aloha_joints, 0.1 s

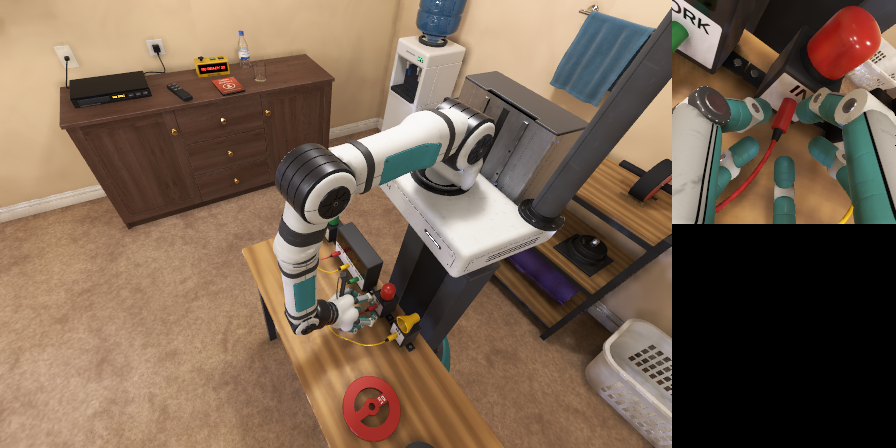R joints -12 79 102 7 54 -72, 235 64 59, -81 -7 -58, 10 96 -25, 42, tips 0 -29 147, 27 -9 146, 17 23 146, -17 24 146, -28 -9 147. Torso joints 845. Base. Camera 555 425 931, -32 -60 -73, -91 41 6
[-0.209, 1.383, 1.775, 0.127, 0.938, -1.259, 0.26, 0.000, -0.029, 0.147, 0.027, -0.009, 0.146, 0.017, 0.023, 0.146, -0.017, 0.024, 0.146, -0.028, -0.009, 0.147, 0.845, 0.000, 0.000, 0.000]

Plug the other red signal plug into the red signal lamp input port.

[-0.208, 1.350, 1.778, 0.123, 0.964, -1.254, 0.27, 0.000, -0.030, 0.147, 0.029, -0.009, 0.146, 0.018, 0.025, 0.146, -0.017, 0.023, 0.147, -0.028, -0.009, 0.147, 0.845, 0.000, 0.000, 0.000]
